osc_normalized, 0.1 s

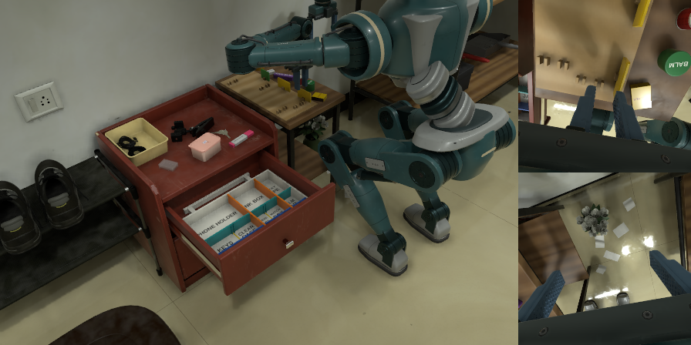R 604 -130 599, 0 0 -100, -1 -100 0, 110. L 348 181 580, 0 0 -100, 9 -100 0, 24. Base. Camera -805 1071 1386, 66 -40 -64, -56 -83 -7

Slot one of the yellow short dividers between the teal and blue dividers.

[0.000, 0.000, 0.000, 0.000, 0.000, 0.000, -1.00, 0.017, -0.040, 0.010, 0.000, 0.000, 0.000, 0.56, 0.000, 0.000, 0.000]
